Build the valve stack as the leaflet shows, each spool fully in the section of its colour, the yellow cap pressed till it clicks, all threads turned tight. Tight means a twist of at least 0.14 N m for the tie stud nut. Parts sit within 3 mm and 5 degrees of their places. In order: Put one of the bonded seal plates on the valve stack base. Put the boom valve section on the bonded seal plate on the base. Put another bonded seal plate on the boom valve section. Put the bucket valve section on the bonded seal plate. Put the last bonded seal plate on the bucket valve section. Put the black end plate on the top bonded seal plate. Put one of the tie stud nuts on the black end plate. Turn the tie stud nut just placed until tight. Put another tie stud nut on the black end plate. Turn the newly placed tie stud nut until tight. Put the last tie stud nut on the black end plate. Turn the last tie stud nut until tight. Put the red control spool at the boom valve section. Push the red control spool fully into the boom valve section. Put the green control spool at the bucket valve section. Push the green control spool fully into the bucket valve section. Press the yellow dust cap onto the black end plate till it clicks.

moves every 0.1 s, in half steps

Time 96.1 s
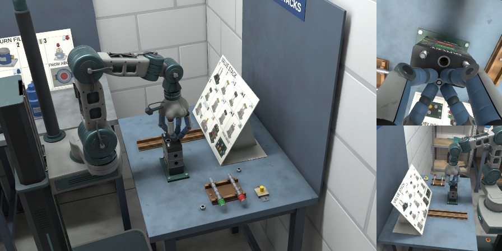C533 R477730595501600500535500594013t500484656i515500657m500516657r484500657e414643567

R500500500499608502500
R500500500500608500500
R500500500500608500500
R500500500500608500500
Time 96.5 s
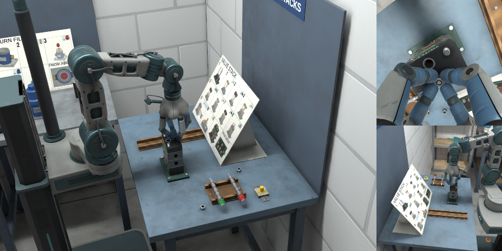C533 R477730595500600500591500541013t500484656i515500657m500515656r484500657e414642567

R500500500500608500500
R500498500500608500500
R500500500500608500500
R500500500500608500500
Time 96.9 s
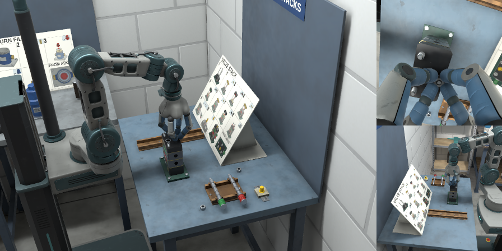C533 R477730595500600500593500464013t500484656i515500657m500515656r484500657e414642568

R500498500501608498500
R500500500500608500500
R500500500500608500500
R499500502500608500500
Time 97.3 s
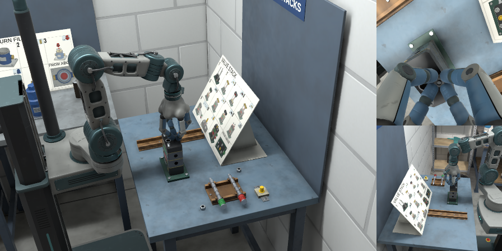C533 R477730595500600500541500409013t500484656i515500657m500515656r484500657e414643568

R499500502501608498500e500500494
R500500500501608498500
R500498500501608498500
R501500502502608501500
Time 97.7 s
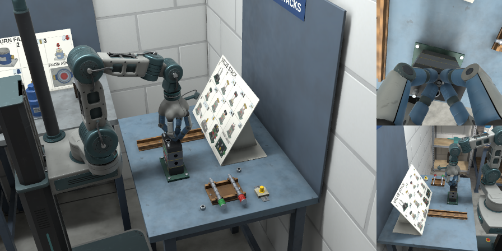C533 R477730595500600499464500407013t500484656i515500657m500515656r484500657e414643567

R500498500502602501500t500509496i483500491m500485492r516500492
R500498500500570500500t500503498i494500497m500495497r505500497
R501498502500532500500t500499500i501500500m500501500r499500500
R500498500500496500500t500497500i503500500m500503500r497500500
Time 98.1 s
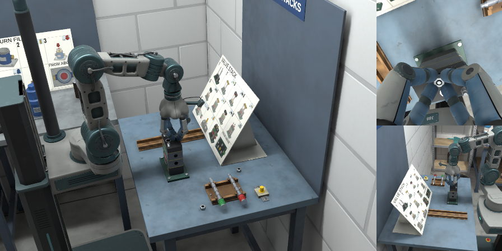C533 R477730595500600500423500437015t500483656i517500657m500517657r483500657e414642567

R500498500500470500500t500496500i504500500m500503500r496500500
R499498502500434500500
R500500500500404500500t500499500
R500500500500390500500t500499500i503500500m500502500r498500500
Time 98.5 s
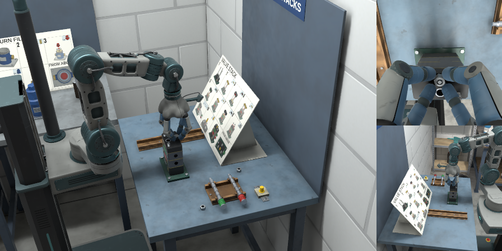C533 R477730595500600500456500410022t500479656i520500657m500520657r480500657e414642567

R500500500500388500500t500499501m500503500r498500500
R500500500500388500500t500498501
R500500500500388500500
R500500500500388500500
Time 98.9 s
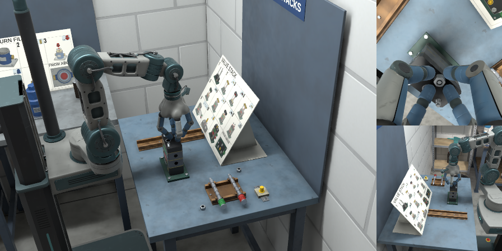C533 R477730595500600500536500407026t500477657i522500657m500522657r478500657e414642567

R500500500500388500500
R500500500500388500500
R500500500500388500500
R500500500500390500500
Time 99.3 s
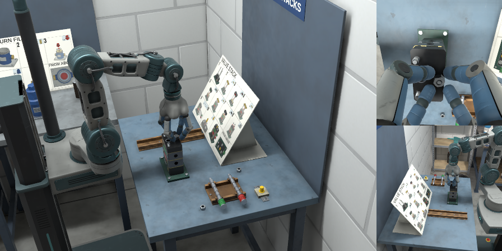C533 R477730595500600500593500462026t500477657i523500657m500523657r478500657e414642567

R500500500500390500500
R500500500498388499500
R500500500498388499500
R500500500500388500500
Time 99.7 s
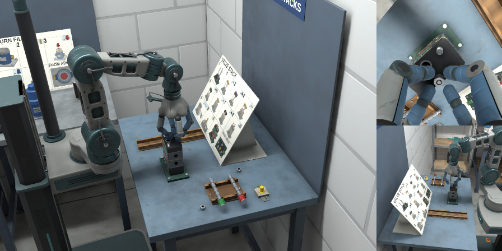C533 R477730595500600500591500541026t500477657i523500657m500523657r478500657e414642567

R500500500500388500500
R500500500500388500500
R500500500500388500500
R500500500498388499500
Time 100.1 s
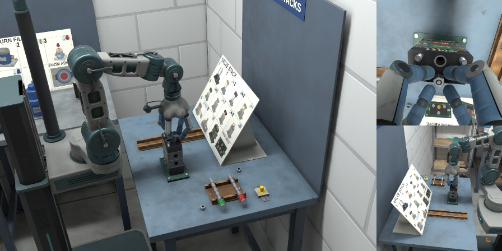C533 R477730595500600500533500595026t500477657i523500657m500523657r478500657e414642567

R500500500498388499500
R499500502500388500500
R500500500500388500500
R501500498500388500500
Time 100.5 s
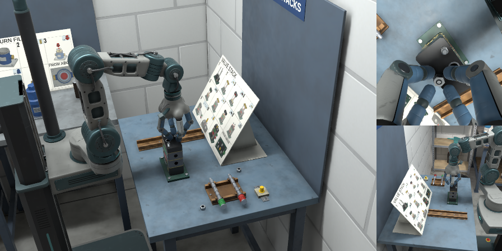C533 R477730595500600500453500588026t500477657i523500657m500523657r478500657e414642567

R500498500500388500500
R500498500500388500500
R500500500501388498500t500505500i495500500m500496500r504500500
R500500500501388498500
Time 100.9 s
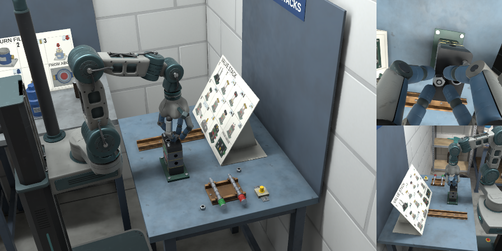C533 R477730595500600500404500527025t500478658i522500657m500522657r478500657e414642567

R500500500500396500500t500505500i495500500
R500500500498434499500t500505500i495500500m500496500r504500500
Rt500505500i495500500m500496501r504500501
R499500502500496500500t500499500i499500500r499500501
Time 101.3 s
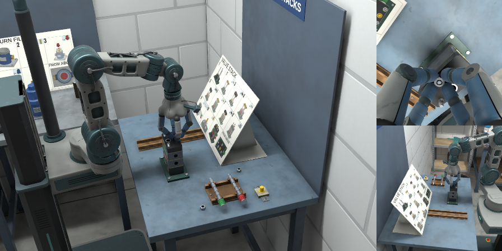C533 R477730595500600500403500477015t500484658i517500658m500518658r482500658e414642567

Rt500505497i492500496m500493496r507500496
Rt500512494i483500491m500485491r516500491
R500500500500508500500t500518490i475500484m500477485r524500485
R500500500500546500500t500525484i464500473m500466475r534500475
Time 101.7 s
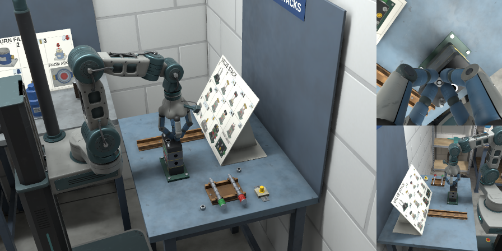C533 R477730595500600500402500479012t500485657i515500657m500516657r484500657e414643567

R500500500500588500500t500527482i461500469m500463471r537500471
R499498502500608500500m500463471r537500471
R499498502500612500500
R499498502500614500500
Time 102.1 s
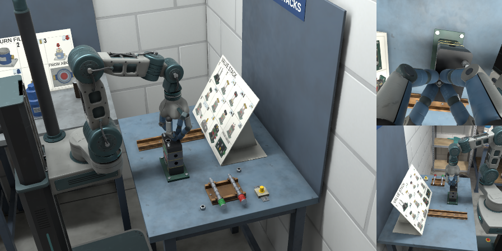C533 R477730595500600500412500548011t500486657i515500657m500516656r485500656e414643568

R499498502500614500500e502500494
R499498502500612500500
R499498502501612498500
R499498502500614500500
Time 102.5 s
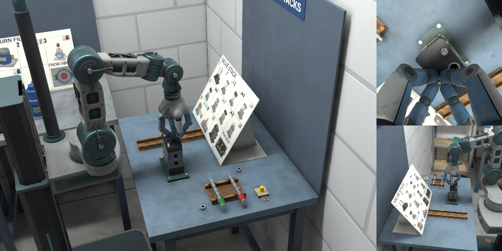C533 R477730595500600500475500597011t500486657i515500657m500515656r485500656e414643567

R499498502502614501500
R502498501502612501500
R502498501500612500500
R501498502500614500500
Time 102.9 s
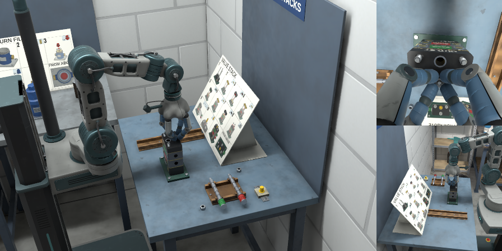C533 R477730595500600500554500584011t500486657i515500657m500516656r485500656e414643567

R502498501500614500500
R502498501500614500500
R502498501500614500500
R502498501501612498500
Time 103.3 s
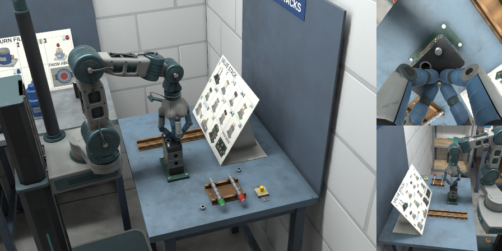C533 R477730595499600500599501517011t500486657i515500657m500515656r485500656e414642568

R500498500501612498500
R500498500500614500500
R502498501500614500500
R500498500500614500500
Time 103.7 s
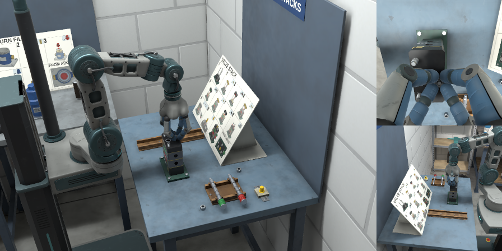C533 R477730595500600500580500440011t500486656i515500657m500516656r484500656e414643568

R500498500500614500500e502500494
R500498500500612500500
R500498500501606498500
R500498500500568500500
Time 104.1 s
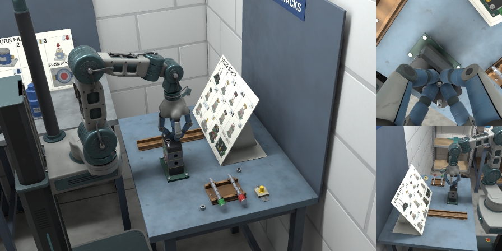C533 R477731595500600500512500401011t500486656i515500657m500516656r484500656e414643567

R500498500500528500500
Rt500525483m500462470
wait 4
R501496498
hold
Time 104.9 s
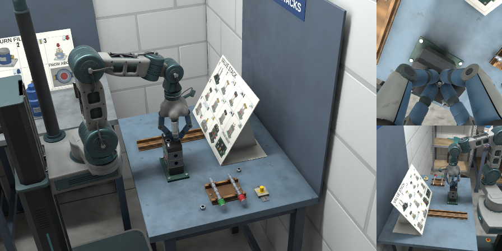C533 R477731595500600500501500400011t500486656i515500657m500516656r484500656e414643567

hold
Rt500513493i478500487m500479487r521500488
Rt500501500i501500500m500501500r501500500
Rt500498500i502500500m500502500r498500500
Rt500496500i504500500m500504500r496500500
Rt500493499i507500499m500506499r494500499
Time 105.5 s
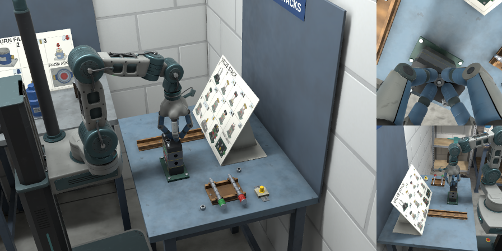C533 R477730595500600500500500400017t500483657i518500657m500518657r481500657e414643567

Rt500492500i507500500m500506501r493500500
Rt500495500i505500500m500504501r496500500
Rt500498501r498500501
R500486500501488498500
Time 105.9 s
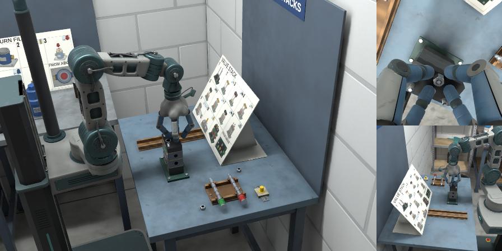C533 R477730595500600500500500400029t500476657i524500657m500524657r476500657e414643567

R504464499500470494500m500501500
R516452496500454492500
R531458492498442491500
R545472487496438491500
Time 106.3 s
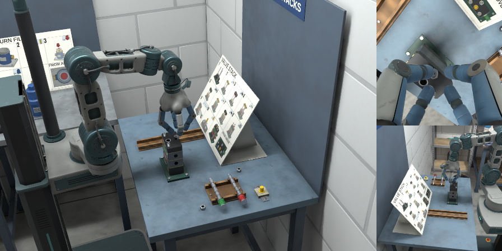C533 R480722594505600501530499405030t500475658i525500657m500524657r475500657e412643566

R551488487495436488500
R554500485495436488500
R554506484493436488500
R556512486493436488500
